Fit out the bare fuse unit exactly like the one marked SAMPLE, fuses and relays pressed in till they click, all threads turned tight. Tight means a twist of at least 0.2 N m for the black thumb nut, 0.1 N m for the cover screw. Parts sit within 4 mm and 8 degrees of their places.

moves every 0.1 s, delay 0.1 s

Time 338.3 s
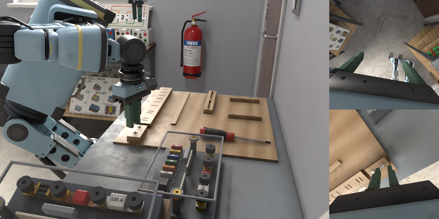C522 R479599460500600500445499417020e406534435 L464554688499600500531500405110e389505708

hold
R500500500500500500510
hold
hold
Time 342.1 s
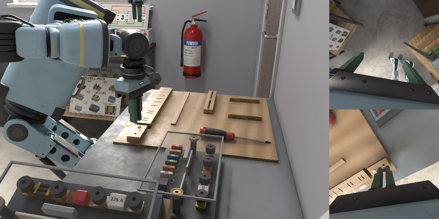C522 R482593458500600500450500413009e408533435 L464554688499600500531500405110e389505708

R527483466500481500500e520503495
R529490464500481500500e524503495
R530492463500481500500e526503495
R530494462499481500500e528505495
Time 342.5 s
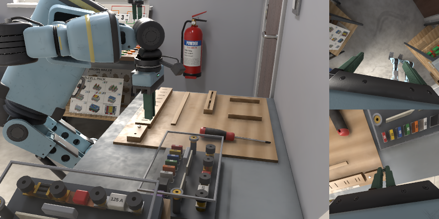C522 R493586444500600500476500403009e415535433 L464554688499600500531500405110e389506708

R531495462499481500500
R529495461499481500500
R527495460500480500500
R525495459500480499500e529506500
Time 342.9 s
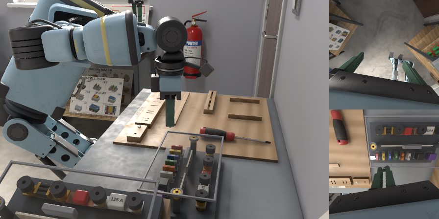C522 R507583428500600500505500400009e428536431 L464554688499600500531500405110e389505708

R522495457499481499500e530507501
R517494455499481500500e528506503
R511494453499481500500e530505503
R503495452499481500500
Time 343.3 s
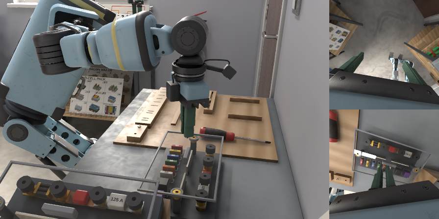C522 R515581409500600501533501406009e441539432 L464554688499600500531500405110e389506708

R495496452499481500500
R487498453499481500500
R483502455499481499500
R484513462498482500500
